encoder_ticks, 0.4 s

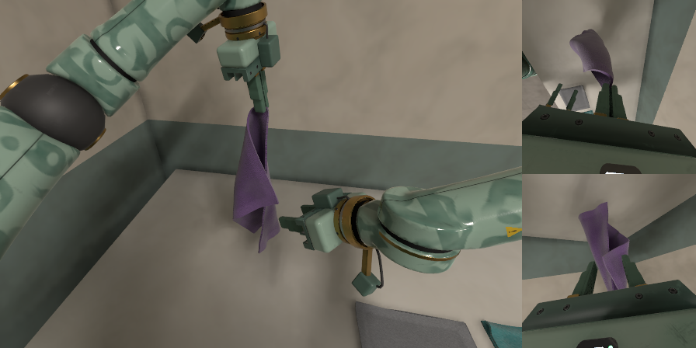R joints 127 29 -125 132 -159 44 -95, 438 -1 1115, 55 58 -61, -71 70 3, 46. L joints 106 16 -61 71 137 -141 0, 555 88 1285, 23 -14 -96, 92 -30 27, 2. Torso joints 373. Base. Head 10 36. Camera 140 15 1425, 80 14 -59, 17 -98 0
3491,2374,625,3554,235,2550,972,46,3257,2230,1359,2854,3609,442,2050,2,373,0,0,2048,2162,2458

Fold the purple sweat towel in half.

3413,2453,656,3459,279,2311,823,45,3258,2230,1359,2853,3610,441,2050,1,373,0,0,2048,2163,2458
